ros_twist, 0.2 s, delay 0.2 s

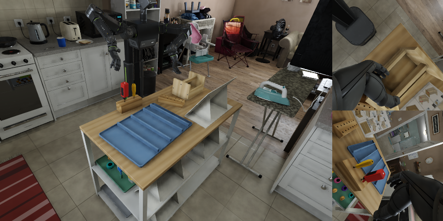R 373 -551 1088, 8 -44 -89, 100 1 8, 70, tips 13 -2 105, 18 80 105, 3 80 105, -11 81 103, -24 81 89. L 555 10 994, 91 4 -42, 42 -8 90, 56, tips 13 -5 104, 17 -74 106, 3 -74 105, -10 -74 102, -23 -75 91. Base. Camera 1511 -1262 1646, -54 62 -57, 72 69 7

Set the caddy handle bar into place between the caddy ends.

right_twist: {linear: {x: 0.071, y: -0.004, z: -0.016}, angular: {x: -0.11, y: -0.02, z: 0.82}}
right_gripper: {position: 0.063}
right_thumb: {thumb_x: 0.000, thumb_y: 0.006, thumb_z: 0.000}
right_index: {index_x: 0.000, index_y: -0.006, index_z: 0.000}
right_middle: {middle_x: 0.000, middle_y: -0.008, middle_z: 0.000}
right_ring: {ring_x: 0.000, ring_y: 0.000, ring_z: 0.000}
right_little: {little_x: 0.000, little_y: 0.000, little_z: 0.000}
left_twist: {linear: {x: 0.000, y: 0.000, z: 0.000}, angular: {x: 0.00, y: 0.00, z: 0.00}}
left_gripper: {position: 0.057}
left_thumb: {thumb_x: 0.000, thumb_y: 0.000, thumb_z: 0.000}
left_index: {index_x: 0.000, index_y: 0.000, index_z: 0.000}
left_middle: {middle_x: 0.000, middle_y: 0.000, middle_z: 0.000}
left_ring: {ring_x: 0.000, ring_y: 0.000, ring_z: 0.000}
left_little: {little_x: 0.000, little_y: 0.000, little_z: 0.000}
cmd_vel: {linear: {x: 0.000, y: 0.000}, angular: {z: 0.00}}
